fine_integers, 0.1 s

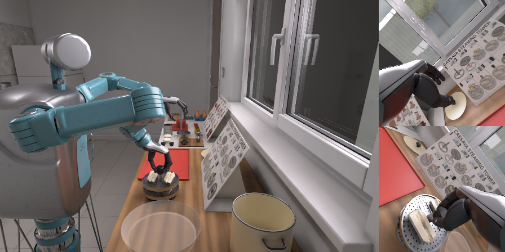R 439 -30 118, 2 -7 -100, 100 1 2, 17, tips 15 29 124, 21 61 125, 4 61 125. L 577 241 271, 42 -13 -90, -86 26 -44, 44, tips 15 -17 124, 21 -76 125, 4 -76 125. Base. Camera 341 -912 573, 23 93 -29, 97 -24 1
43863,-2951,11833,21713,21828,-564,1719,1527,2872,12381,2092,6124,12526,425,6057,12476,57715,24132,27147,-16876,22698,-5212,4411,1534,-1731,12426,2138,-7644,12535,384,-7640,12521,0,0,0

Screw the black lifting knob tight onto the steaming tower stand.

43943,-2936,11841,25641,17235,-775,191,1767,5248,11507,1993,4498,11926,488,5328,12113,57689,24148,27161,-16871,22700,-5218,4381,1515,-1710,12425,2134,-7624,12532,389,-7576,12514,2,3,-1
